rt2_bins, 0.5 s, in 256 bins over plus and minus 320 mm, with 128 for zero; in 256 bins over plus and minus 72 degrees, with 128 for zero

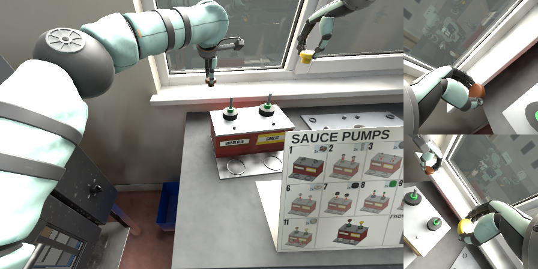R 690 -149 348, 0 0 -100, 90 44 0, 30, tips 12 16 104, 20 59 105, 6 60 105. L 720 121 248, 0 -1 -100, -95 -31 0, 30, tips 13 -17 104, 19 -60 105, 6 -59 105. Base. Head 13 31. Camera 189 20 483, 70 19 -68, 22 -97 -5

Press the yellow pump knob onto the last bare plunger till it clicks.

0 128 128 128 128 128 128 207 129 128 128 128 128 128 128 128 128 128 127 128 128 128 126 209 128 128 128 128 128 128 128 128 128 128 128 128 128 128
